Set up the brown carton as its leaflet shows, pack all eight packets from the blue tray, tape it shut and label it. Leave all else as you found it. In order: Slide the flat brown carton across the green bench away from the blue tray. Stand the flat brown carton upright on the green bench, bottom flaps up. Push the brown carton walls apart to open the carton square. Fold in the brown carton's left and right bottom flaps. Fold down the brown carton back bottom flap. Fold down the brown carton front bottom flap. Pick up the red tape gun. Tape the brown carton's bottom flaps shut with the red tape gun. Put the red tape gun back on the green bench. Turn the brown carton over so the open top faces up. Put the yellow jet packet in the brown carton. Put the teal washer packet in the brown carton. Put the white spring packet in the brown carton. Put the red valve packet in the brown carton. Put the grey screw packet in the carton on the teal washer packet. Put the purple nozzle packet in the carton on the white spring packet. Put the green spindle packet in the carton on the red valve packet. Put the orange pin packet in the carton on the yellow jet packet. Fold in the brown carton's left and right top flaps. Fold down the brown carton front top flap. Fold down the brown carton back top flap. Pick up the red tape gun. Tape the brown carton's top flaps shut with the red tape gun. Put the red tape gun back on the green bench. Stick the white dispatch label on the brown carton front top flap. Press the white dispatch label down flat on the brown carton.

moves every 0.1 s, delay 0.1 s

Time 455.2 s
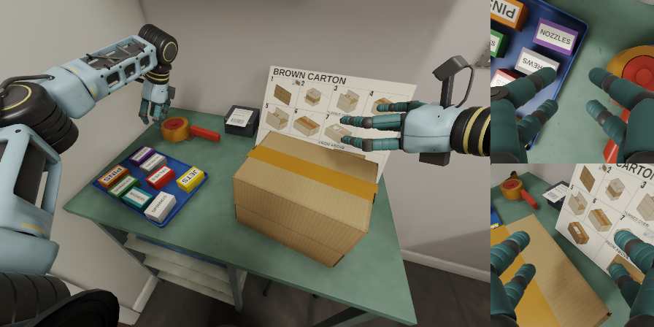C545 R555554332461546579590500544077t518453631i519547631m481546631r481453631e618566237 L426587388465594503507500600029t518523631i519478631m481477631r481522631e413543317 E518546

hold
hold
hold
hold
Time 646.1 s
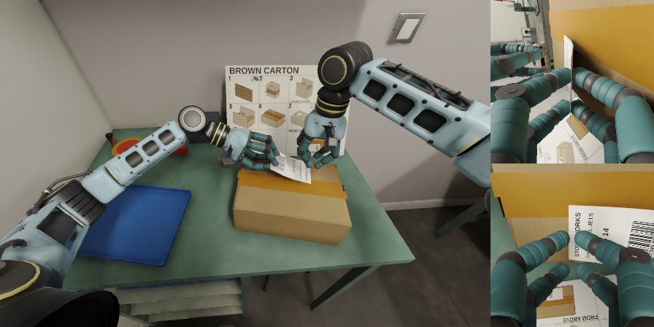C545 R538588343500600500401500517004t519490631i519510631m481511632r481489631e581545280 L515593347586548485453588508000t519506630i519493630m481492631r481505631e411584307 E518546

R487520500
R491517500
R494513500
R497510499
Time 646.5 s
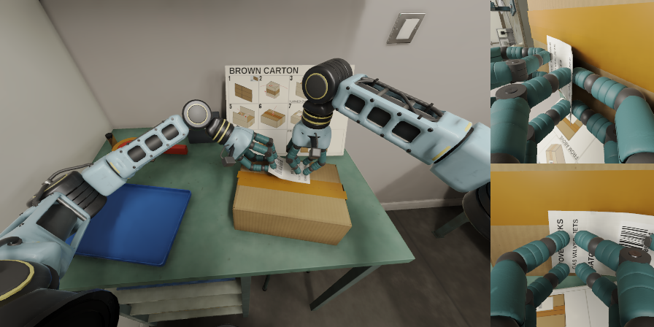C545 R534595343500600500401500517004t519490631i519510631m481511632r481489631e579548281 L514594347583554485446584509000t519506630i519493630m481492630r481505631e411583308 E518546

R499506499
Rr500501500 L500499499
hold
Ri500501500m500501500
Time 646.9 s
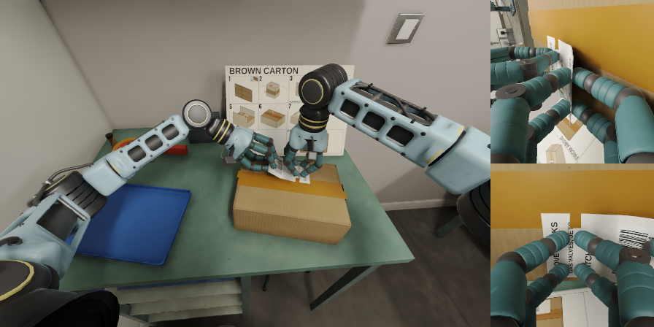C545 R533596344500600500401500517003t519490631i519509631m481510631r481489631e578549282 L514594347583554485446584509000t519506630i519493630m481492630r481505631e411583308 E518546

hold
hold
L501499499t500498499i500504498m500505498r500496498
L502498499t500501500i500501500m500501500r500501500
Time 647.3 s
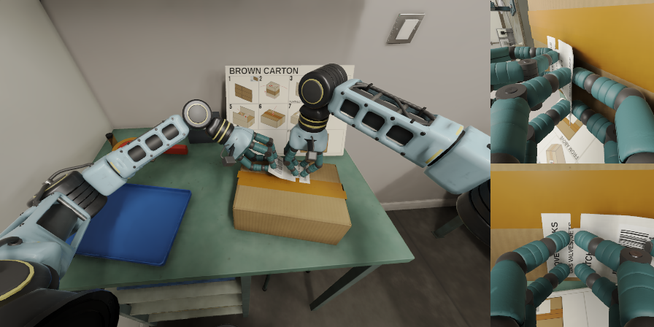C545 R533596344500600500401500517003t519490631i519510631m481510631r481490631e578549282 L514594347583554485446584509000t519506630i519493630m481492630r481505631e411583308 E518546

Rr500501500 Lt500502500i500498500m500498500r500502500
Ri500501501 L502497499t500504500i500496500m500495500r500504500
L502497499t500511500i500489500m500489500r500513500
L501496499t500517500i500487500m500487500r500519499
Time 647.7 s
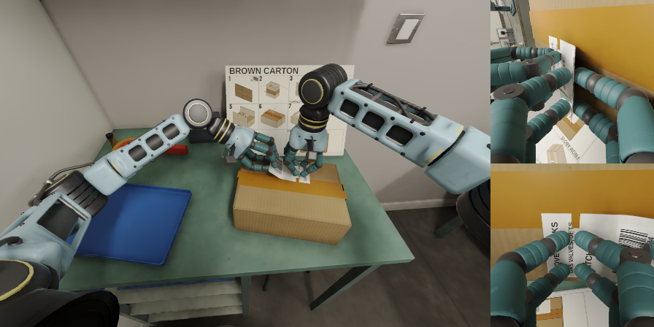C545 R533596344500600500401500517003t519490631i519510631m481510631r481490631e578549282 L515593347583554485446584509006t519511630i519489630m481488631r481510631e412582309 E518546

Rt500499501 L501497499t500517500r500519499
L501497499t500513500i500494500r500514498
Rm500501501 L500497500t500509501i500497501r500510499
Lt500501501i500503500m500504500r500499500
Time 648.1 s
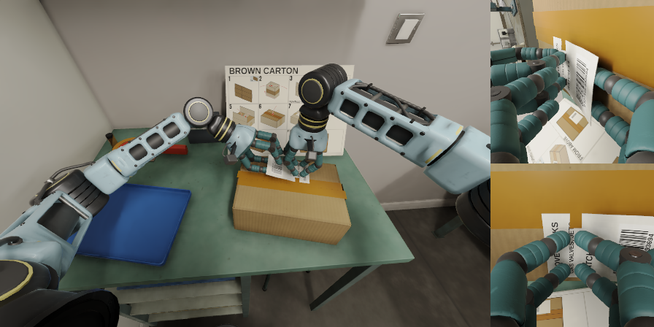C545 R533596344500600500401500517003t518491631i519510631m481510631r481491631e578549282 L516592347583554485447584510031t519525630i519479631m481479630r481526630e412582309 E518546

Rt500498501 L498499501500499500500t500494500i500509498m500507498r500489499
Lt500493499i500510497m500510497r500487498
Ri500502501 L499499500t500494499m500507498r500491499
Rt500498501 Lt500496499i500504499
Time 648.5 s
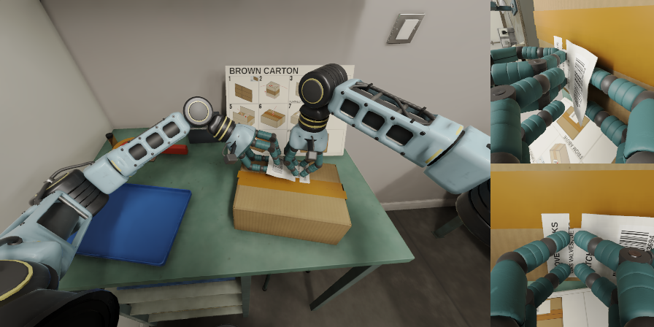C545 R533596344500600500401500517003t518491631i519509631m481509631r481491631e578549282 L516592347583554486447584509016t519519629i519487628m481487628r481516629e412582309 E518546

Lt500499500i500499501m500500501r500501501
Rm500502501r500499500 Lt500500501
Rt500497501 Lm500498502r500503502
Li500498501m500498501
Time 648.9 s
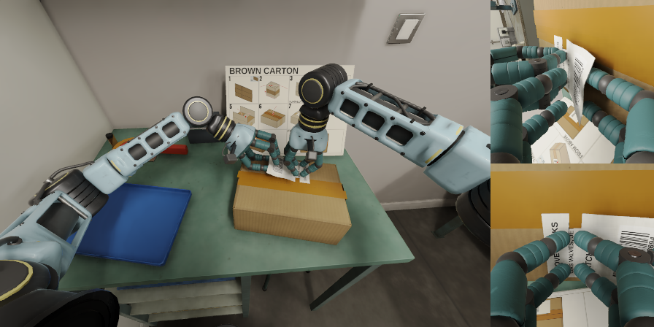C545 R533596344500600500401500517003t518490631i519509631m481509631r481490631e578549282 L515592347583554486447584509015t519519630i519487629m481487629r481517630e412582309 E518546

Ri500503501
Rm500503501 Li500499501
L501500500i500499501
Ri500504501 Lm500499501
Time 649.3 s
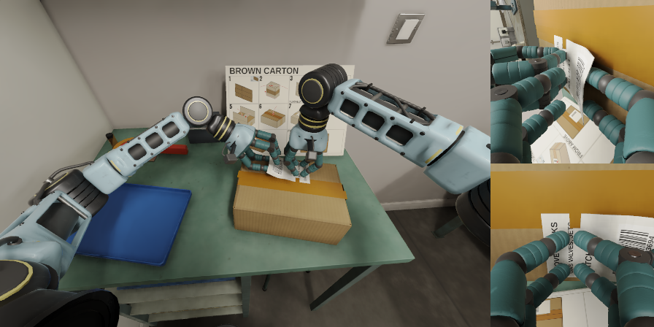C545 R533596344500600500401500517003t518490631i519509631m481509631r481490631e578549282 L515592347583554486447584509017t519519630i519486630m481486630r481518631e412582309 E518546

hold
hold
R502504499502500511500m500504501e518504492 L501498500
R504503498504500521500e532512487 L500496500m500501499
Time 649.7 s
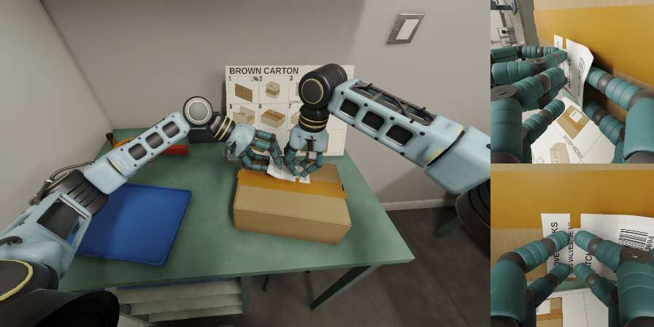C545 R533596344498600500401498517004t518490631i519510631m481510631r481490631e579549282 L516592347583554486447584509017t519519630i519485631m481485631r481518631e412582309 E518546

R505503498504500521500 Lt500502500i500498500m500498499r500502500
Ri500499500m500499500 Lt500505500i500495500m500496500r500505500
Lt500508500i500490500m500491500r500508500
Lt500508501m500491501r500508500
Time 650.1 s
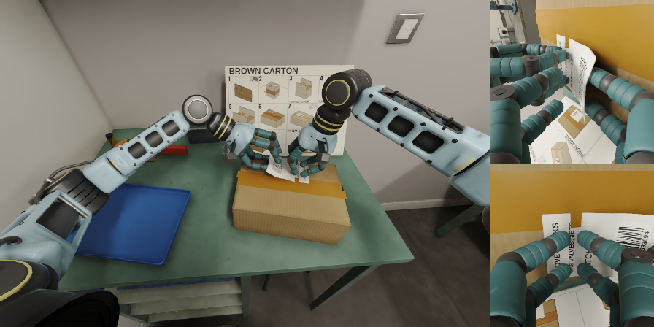C545 R534596344480598503403480516004t518491630i519511632m481511632r481491630e586552278 L515591347583554486447584509027t519524631i519481631m481481630r481522631e412582309 E518546

Rt500496502 Lt500507501r500507500
Ri500499500r500498502 Lt500505500i500497500
Rt500495502 Lm500498500
Lt500501500i500501500m500502500r500500499
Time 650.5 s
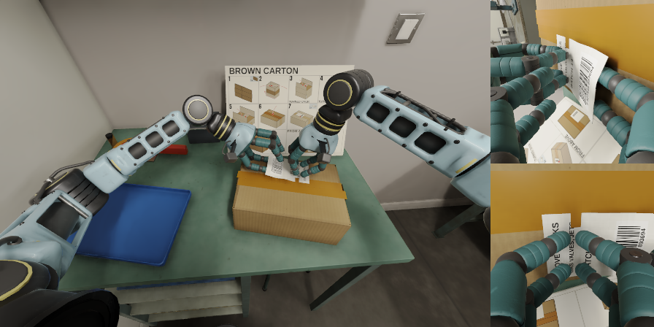C545 R534596344480598503403480516003t518491631i519510631m481511631r481491631e587552278 L516591347583554486447584509039t519530631i519475631m481475631r481528631e412582309 E518546

Rr500497501 L498501500t500495499i500506499m500507498r500492498
R499504499500500501500 L495502500t500492499i500510498m500511498r500488498
L492502501m500509498
Rt501494503 L489501501t500495500i500506499m500506499r500493499
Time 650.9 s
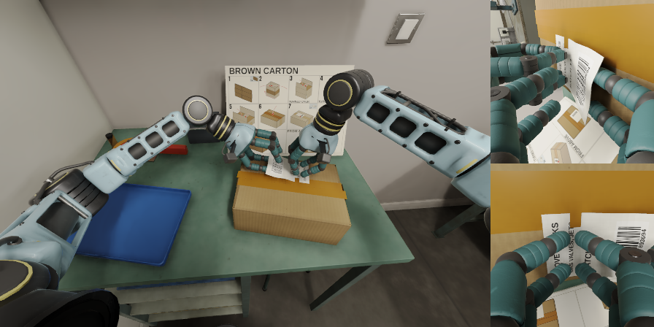C545 R534596343480598504404479516003t518491630i519510631m481511631r481491631e587552278 L515592347583554486447584509024t519523630i519482629m481483629r481519630e411582309 E518546

Rr500496502 L485499502t500497500
R500503499 L481498503i500501501m500501501r500499500
R501501499499500494500r500495502 L476495504
R501497499497500483500t500492503r500495502 L470492505t500502500i500496501m500496501r500503500
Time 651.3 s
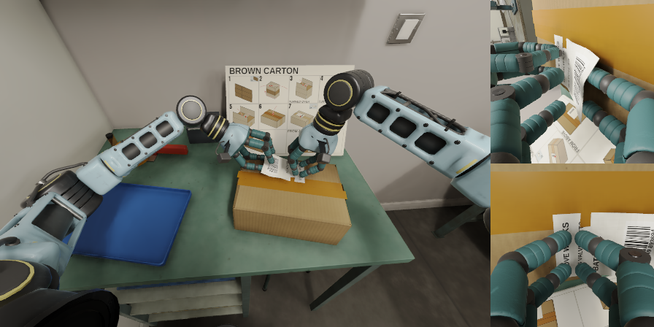C545 R534596343480598503403480516002t519492631i519510631m481511631r481491631e587552278 L510591348583554486447584509019t519520630i519485630m481486630r481517630e408581307 E518546

R503495499497500478500 L463488502t500506500i500489501m500488501r500509501
R508496498498500483500t499493502 L455484497t500506501
R511500497499500491500t499499500r500501500 L447481492
R510506496t500504498r500502499 L441480488e459474473
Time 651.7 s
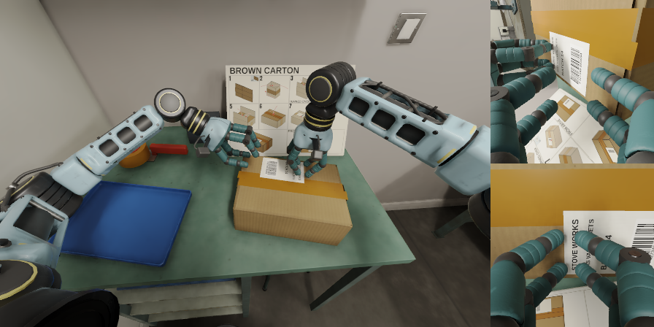C545 R536595343499600500401499517009t519485633i519510631m481511631r481487632e581548280 L496587348583554486447584509034t519526631i519475631m481475631r481525631e400577301 E518546

R507508497t500505498 L438483487
Rr500502499 L439487487
R499501499t500502499 L444492489
R496494500t500502500 L452495491
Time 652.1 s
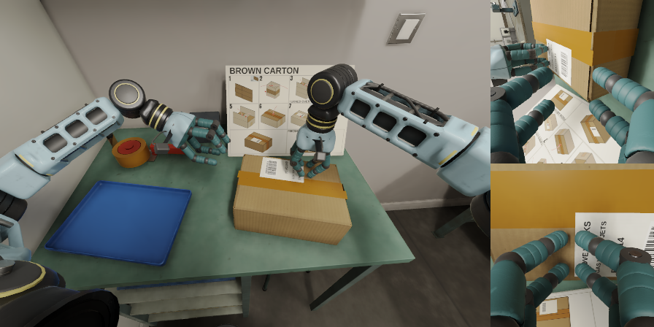C545 R538596343500600500401500517005t519489631i519510631m481510631r481489631e582548281 L476582345583554487447584509036t519526631i519474631m481474631r481526631e386566291 E518546

R486490501t500502500 L466497493
R469490504t500501500 L480498495
R462498504
R468509504t500499500
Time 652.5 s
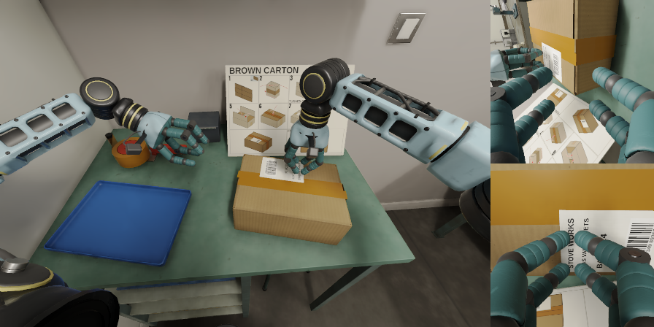C545 R530594344500600500401500517003t519491631i519510631m481510631r481490631e575547283 L467581343583554486447584509036t519526631i519474631m481474631r481526631e382558286 E518546

R482513502e485503504
hold
R498501499
R496494499i500501500
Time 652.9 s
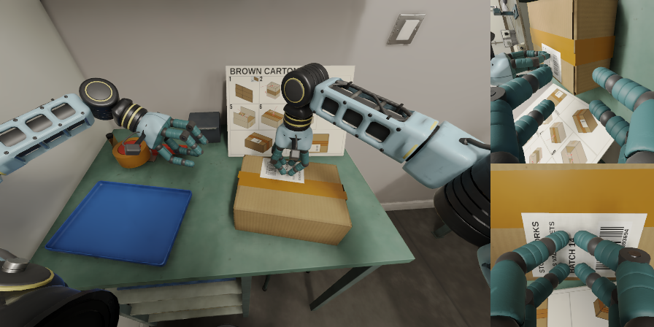C545 R525596345500600500401500517003t519490631i519509631m481510631r481490631e571548284 L467582343583554486447584509036t519526631i519474631m481474631r481526631e382559286 E518546

R488491501
R478491503
R475498502
R480508501
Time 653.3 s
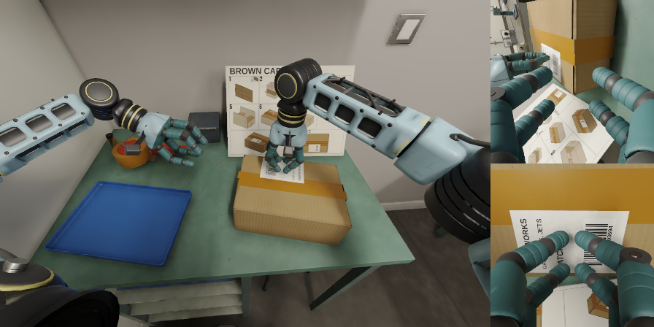C545 R520594346500600500401500517004t519490631i519510631m481510631r481490631e566547285 L467582343583554486447584509036t519526631i519474631m481474631r481526631e382559285 E518546

R489512500
hold
hold
hold
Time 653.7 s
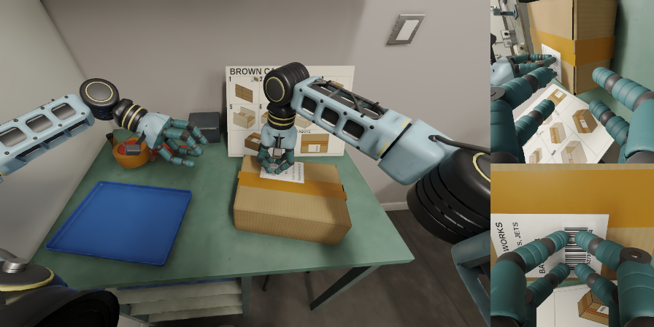C545 R517596347500600500401500517004t519490631i519510631m481510631r481490631e563548286 L467582343583554486447584509036t519526631i519474631m481474631r481526631e382559286 E518546

hold
R501487499t500487500i500513500m500513500r500487500
R504469497t500481499i500520499m500521499r500480499
R517454492t500483499
R533451483t500494500i500508500m500508500r500492500e532477491
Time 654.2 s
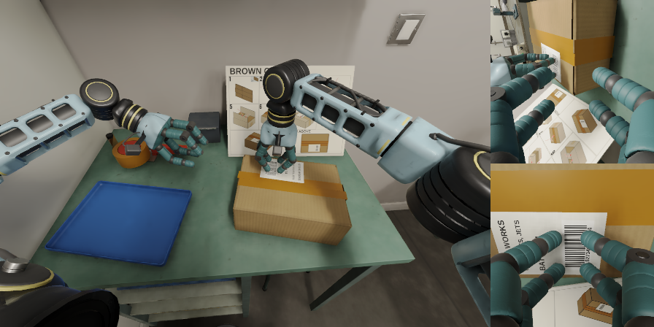C545 R517591346500600500401500517031t519476631i519523631m481523631r481477631e564545285 L467582343583554486447584509036t519526631i519474631m481474631r481526631e382559285 E518546

R549458476i500501500m500501500r500499500e548482486
R559465472t500502500m500498500e555485481
R563470471m500498500
R563473471t500501500r500501500e552487473
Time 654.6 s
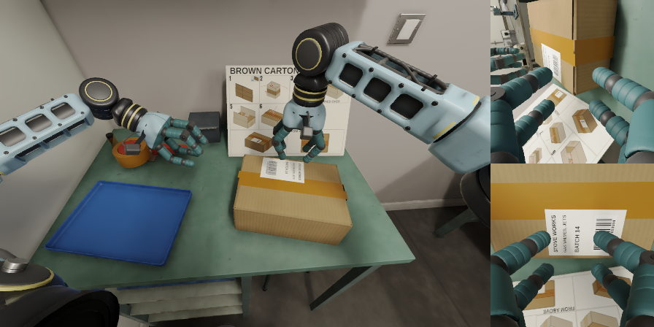C545 R532578340500600501401499517038t519473631i519527631m481527631r481473631e581539279 L467582343583554486447584509036t519526631i519474631m481474631r481526631e382559286 E518546

R558475472e545486472
R550479475e536486474 L500500498
R534486482
hold
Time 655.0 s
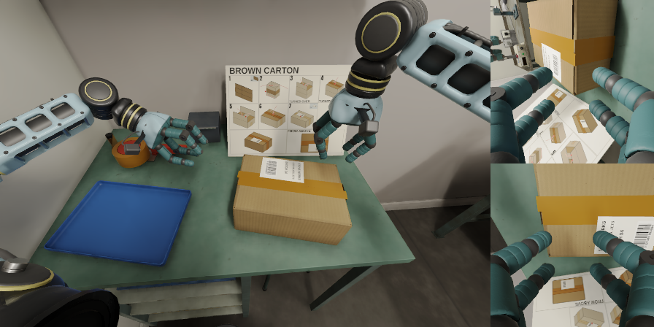C545 R550570331500600501401499517037t519474631i519527631m481526631r481474631e595535271 L467582343583554486447584509036t519526631i519474631m481474631r481526631e382559286 E518546

hold
hold
hold
hold
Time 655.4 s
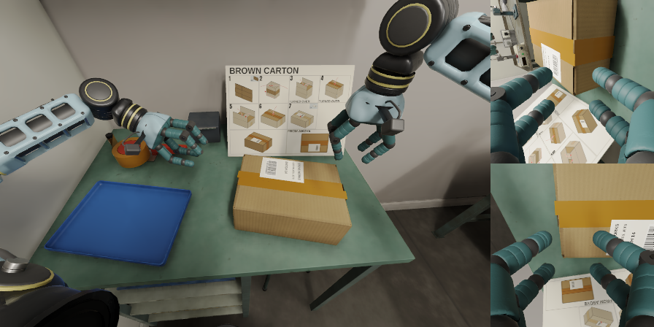C545 R553569330500600500401500517037t519474631i519527631m481526631r481474631e596535270 L467582343583554486447584509036t519526631i519474631m481474631r481526631e382559286 E518546

R489507504
R476515511
R461525519
R452531523
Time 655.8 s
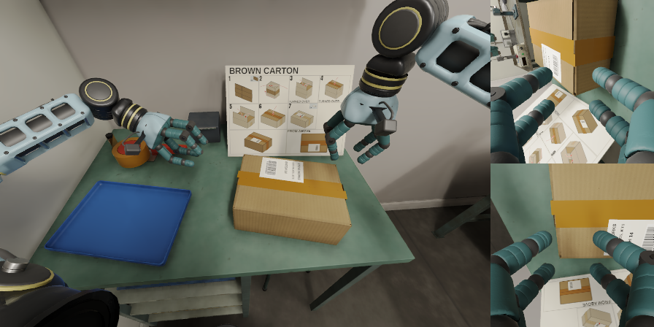C545 R548572332500600500401500517037t519474631i519527631m481526631r481474631e591536274 L467582343583554486446584509036t519526631i519474631m481474631r481526631e381559286 E518546

R447535525
R446536525e450511524
R451536522e452513520
R460535518
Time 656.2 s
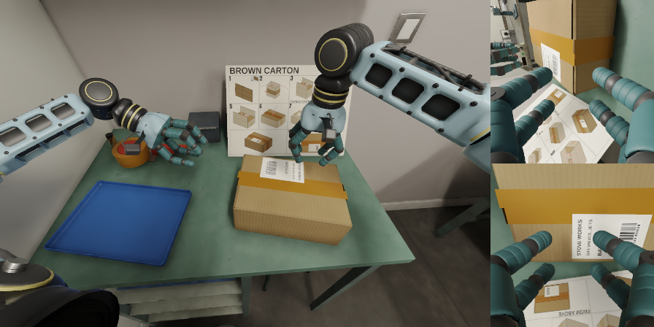C545 R532583341500600499401500517037t519474631i519527631m481526631r481474631e576540282 L467582343583554486446584509036t519526631i519474631m481474631r481526631e382559286 E518546

R473533512
R484530506
R494523502
R498515500
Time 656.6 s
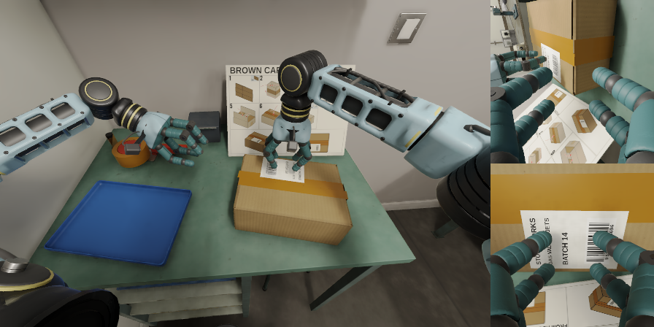C545 R523593345500600499401500517037t519474631i519527631m481526631r481474631e569545284 L467582343583554486447584509036t519526631i519474631m481474631r481526631e382559286 E518546

R501507499
hold
R504501498
R507501497
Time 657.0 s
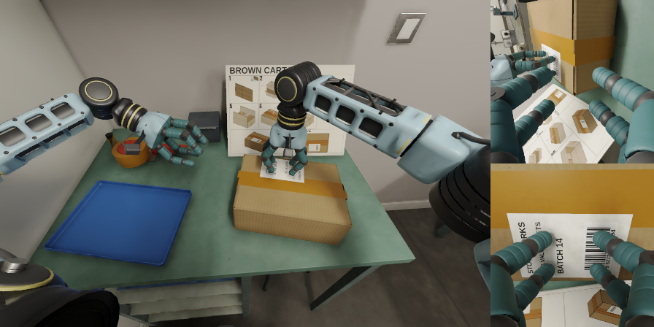C545 R522596345500600500401500517037t519474631i519527631m481526631r481474631e569546284 L467582343583554486447584509036t519526631i519474631m481474631r481526631e382559286 E518546

R510501497
R512501497
R512501497i500499501
R510501497
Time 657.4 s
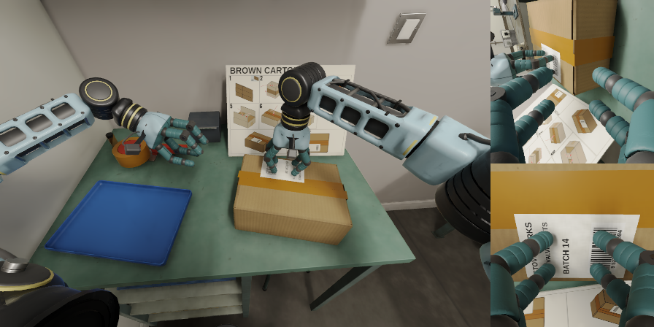C545 R525596345500600500401500517036t519475631i519527631m481526631r481474631e572546284 L467582343583554486447584509036t519526631i519474631m481474631r481526631e382559286 E518546

R507501497t500498501i500498501
Ri500497500
hold
Rt500499500i500496499
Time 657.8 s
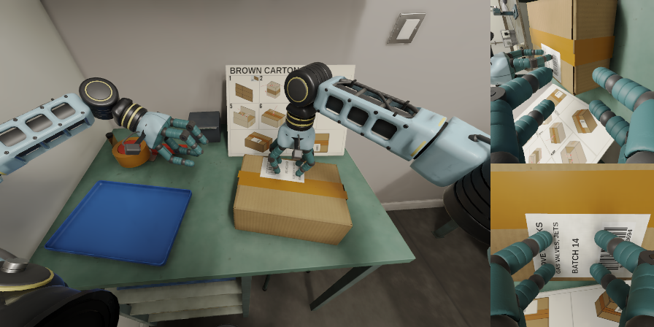C545 R527596345499600500401499517037t519475631i519528632m481526631r481474631e573546283 L467582343583554486447584509036t519526631i519474631m481474631r481526631e382559286 E518546

R502502499
hold
Ri500497500
Ri500498500
R502504499
Rt500498500
R502505499i500499500
Rt500497501
hold
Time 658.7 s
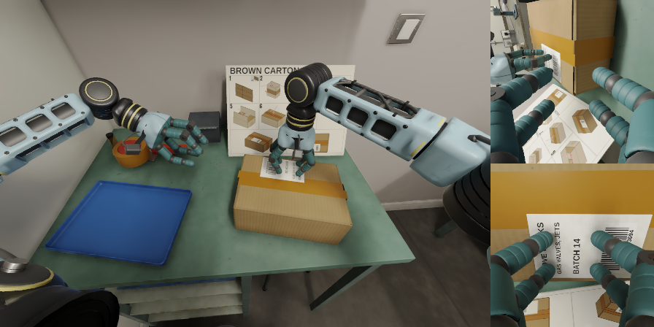C545 R527596345500600500401500517034t519475631i519525631m481526631r481474631e573546284 L467582343583554486447584509036t519526631i519474631m481474631r481526631e382559286 E518546

R503493498t500484501i500513501m500513500r500486501
R506471497t500481500i500516500m500516500r500484500e502485497
R517453491t500482500i500516500m500513500r500485500e512476493
R531446481t500497500i500506500m500504500r500495500
R545451472t500504500i500501500r500501500
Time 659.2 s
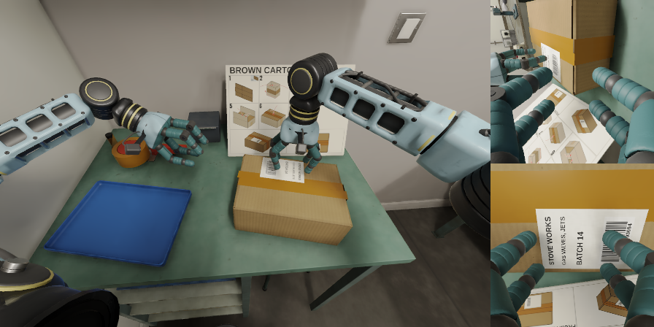C545 R529587343500600500401500517067t519456631i519539631m481539631r481460631e577540281 L467582343583554486447584509036t519526631i519474631m481474631r481526631e382559285 E518546

R554457468i500498500
R556463469m500499500
R551468471e538488474
R539476477t500501500
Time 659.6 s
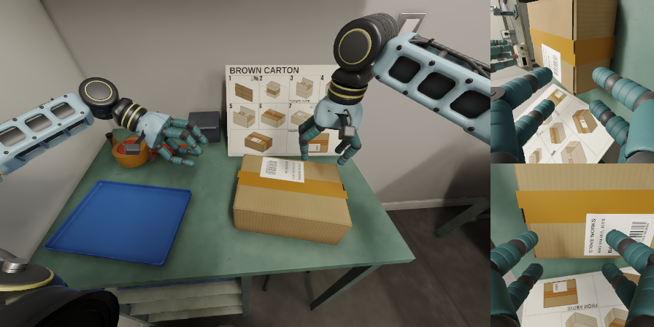C545 R546573334499600501401499517061t519461631i519539631m481539631r481461631e592536273 L467581343583554486447584509036t519526631i519474631m481474631r481526631e382559286 E518546

R523485485
hold
hold
hold
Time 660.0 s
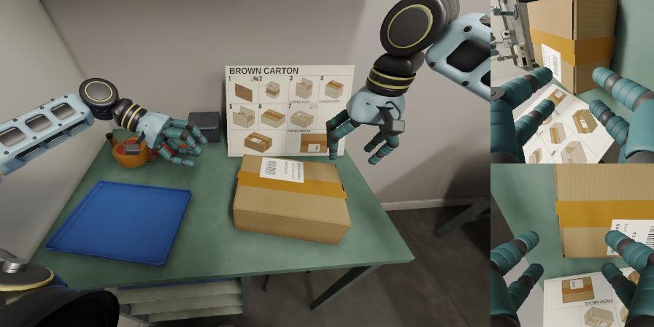C545 R553569330500600500401500517060t519462631i519538631m481539631r481461631e596535270 L467582343583554486447584509036t519526631i519474631m481474631r481526631e382559286 E518546

hold
hold
hold
hold
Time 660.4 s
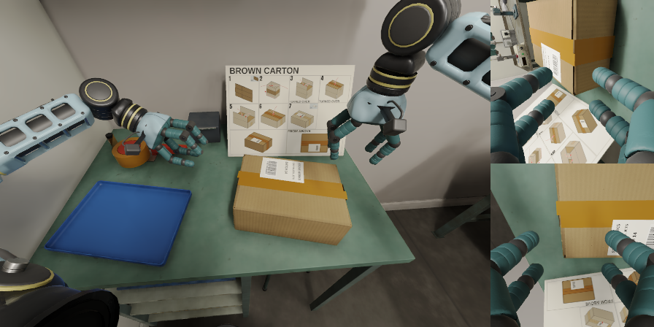C545 R553569330500600500401500517060t519462631i519538631m481539631r481461631e596535269 L467582343583554486447584509036t519526631i519474631m481474631r481526631e382559286 E518546

hold
hold
hold
hold
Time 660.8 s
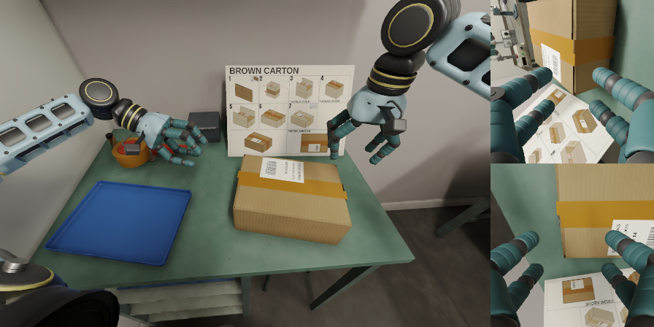C545 R553569330500600500401500517060t519462631i519538631m481539631r481461631e596535269 L467582343583554486447584509036t519526631i519474631m481474631r481526631e382559286 E518546

hold
hold
hold
hold
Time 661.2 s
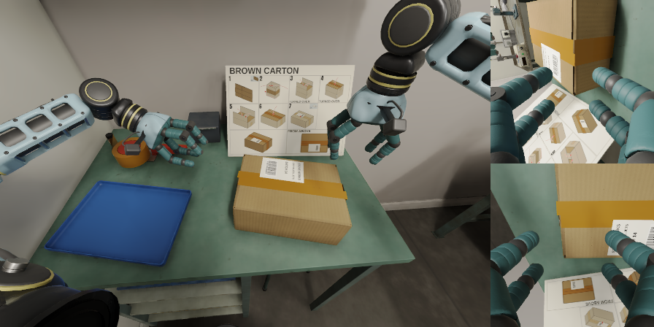C545 R553569330500600500401500517060t519462631i519538631m481539631r481461631e596535269 L467582343583554486447584509036t519526631i519474631m481474631r481526631e382559286 E518546

done
